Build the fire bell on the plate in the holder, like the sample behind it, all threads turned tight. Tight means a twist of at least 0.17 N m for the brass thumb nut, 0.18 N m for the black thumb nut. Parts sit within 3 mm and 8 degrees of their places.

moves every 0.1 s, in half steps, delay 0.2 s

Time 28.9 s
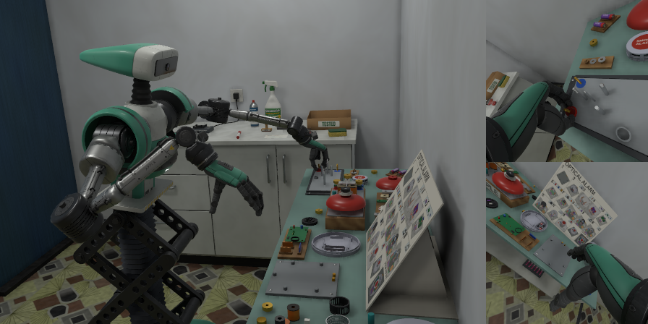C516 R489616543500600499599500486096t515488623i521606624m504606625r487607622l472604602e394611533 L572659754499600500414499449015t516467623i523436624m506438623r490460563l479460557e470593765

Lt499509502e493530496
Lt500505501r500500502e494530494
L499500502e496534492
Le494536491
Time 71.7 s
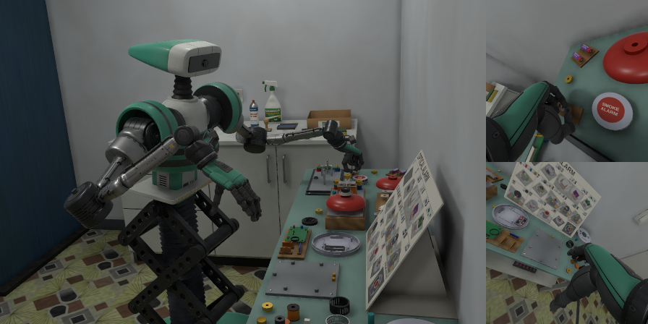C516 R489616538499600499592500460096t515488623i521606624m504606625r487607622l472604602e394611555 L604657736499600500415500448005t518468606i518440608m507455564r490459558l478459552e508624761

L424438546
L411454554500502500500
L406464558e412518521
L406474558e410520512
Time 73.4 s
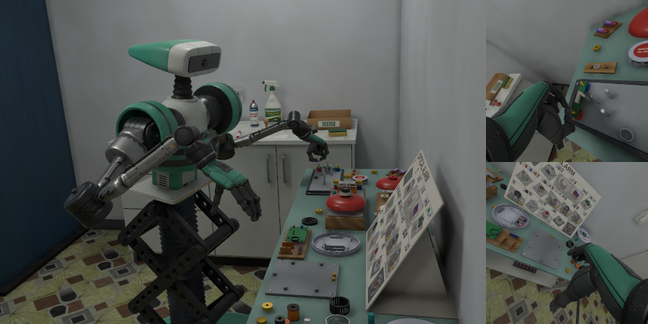C516 R489616538499600499592500460096t515488623i521606624m504606625r487607622l472604602e394611555 L572654754499600500414499449005t518468607i518440608m507455564r490459558l478459552e473631766

L500510500
L500510500
L500506500
hold
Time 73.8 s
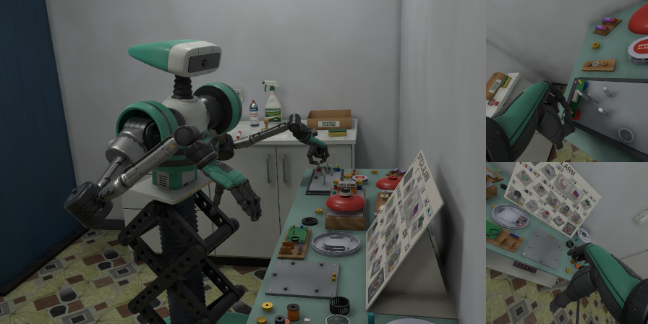C516 R489616538499600499592500460096t515488623i521606624m504606625r487607622l472604602e394611555 L572656754499600500414499449005t518468607i518440608m507455564r490459558l478459552e472631765

hold
L500506500
L500512500
L500512500
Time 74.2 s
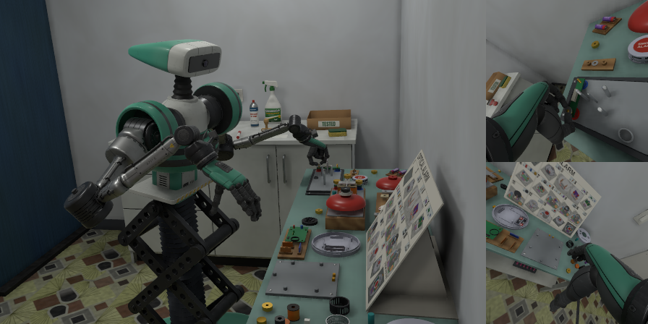C516 R489616538499600499592500460096t515488623i521606624m504606625r487607622l472604602e394611555 L572657754499600500414499449005t518468607i518440608m507455564r490459558l478459552e472631765

L500508500t500498499i501503499r500499500
Lt500499500i500501500
L500502500t500501500i500499500r500501500
Lt500502500i500498500r500501500
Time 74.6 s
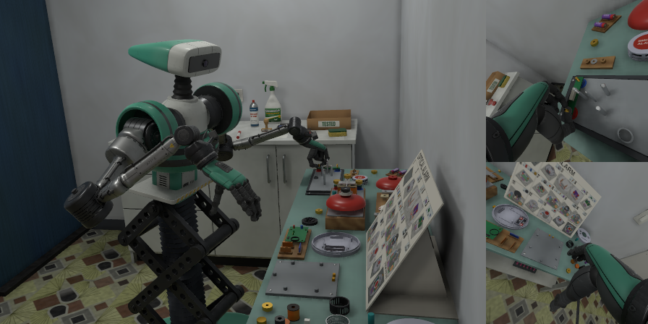C516 R489616538499600499592500460096t515488623i521606624m504606625r487607622l472604602e394611555 L572659754499600500414499449005t518468607i518440608m507455564r490458558l478459552e472631765

Lt500503500i500497500
Lt500503500i499497500
Lt500503500i499496500
Li499496500
hold
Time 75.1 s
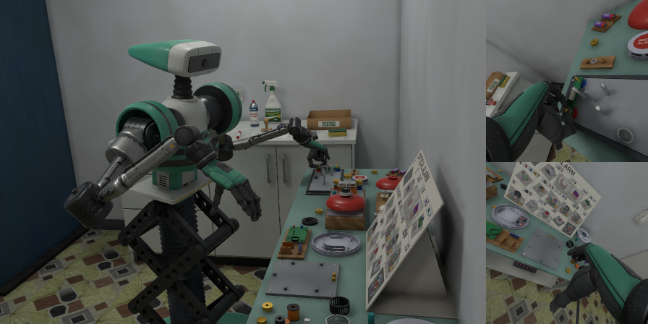C516 R489616538499600499592500460096t515488623i521606624m504606625r487607622l472604602e394611555 L572659754499600500414499449010t518471607i518438608m507455564r490459558l478459552e472632765

Li500498500
hold
hold
Li500501500
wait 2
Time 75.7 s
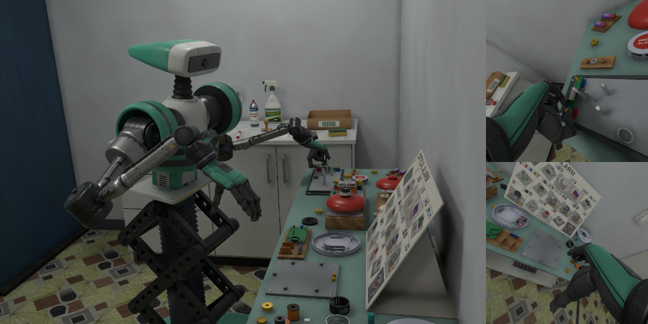C516 R489616538499600499592500460096t515488623i521606624m504606625r487607622l472604602e394611555 L572659754499600500414499449013t518472607i518434608m507455564r490459558l478459552e472632765

hold
L500474500
L503446499t500502500i500497500m500501502r500500502l500500502e520488513
L512420496m500501505r500502503l501502503
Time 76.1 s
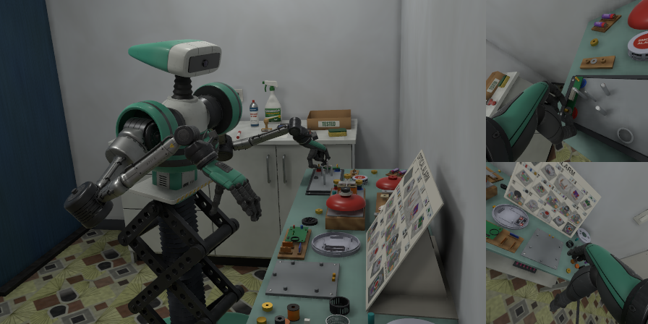C516 R489616538499600499592500460096t515488623i521606624m504606625r487607622l472604602e394611555 L572658754499600500414499449012t518472607i518435607m507455564r490459558l478459552e472631765

L526416491500502500500m500501507r500501505l500502505
L554440481500510500500m500500506r500500504l500500503
L579476471500518500500m500500505r500499503l500500503
L595502465502522501500r500499503
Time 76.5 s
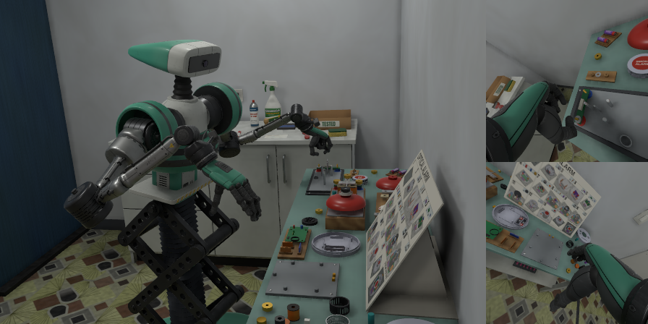C516 R489616538499600499592500460096t515488623i521606624m504606625r487607622l472604602e394611555 L578643752500600500413500451015t518474607i518432607m507457571r490460562l478461556e483628768

L599512463500522500500r500500502e580460505
L598514462501520498500r500500502l500500502
L591516464501518498500
L567526475499514497500l501500501
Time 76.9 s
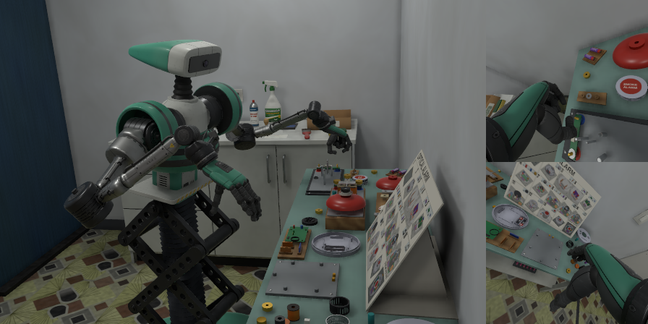C516 R489616538499600499592500460096t515488623i521606624m504606625r487607622l472604602e394611555 L598644745498600501406499465015t518474607i518432607m507457574r490460565l478461558e500620769

L539532485499508497500
L514526493
hold
L500502500
